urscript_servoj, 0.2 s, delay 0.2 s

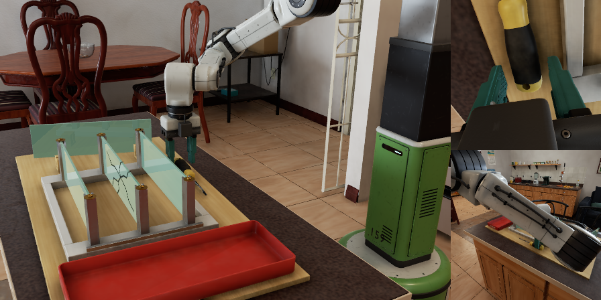R joints 79 65 -118 133 53 -89 -29, 670 -77 48, 0 0 -100, 100 -1 0, 48. Torso joints 565. Base. Camera 1110 1123 551, -40 -85 -35, -90 43 1
servoj([1.3774, 1.1271, -2.0534, 2.3143, 0.9266, -1.5543, -0.5051])
rq_move(125)
set_torso([0.565])
set_base([0.000, 0.000, 0.0000])

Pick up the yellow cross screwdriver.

servoj([1.3793, 1.1132, -2.0779, 2.2899, 0.9007, -1.5352, -0.5143])
set_base([0.000, 0.000, 0.0001])
